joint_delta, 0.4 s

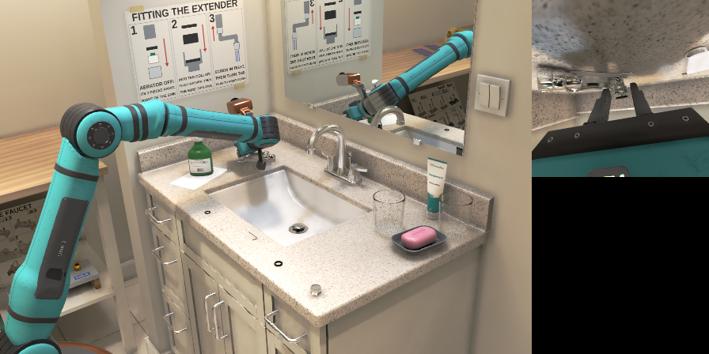R joints -50 23 87 59 67 -105, 475 765 33, -47 67 -58, -78 -63 -9, 35. Base. Camera 927 -971 733, -20 89 -41, 98 19 -6

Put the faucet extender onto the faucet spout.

R500503506503496492500 B500500500
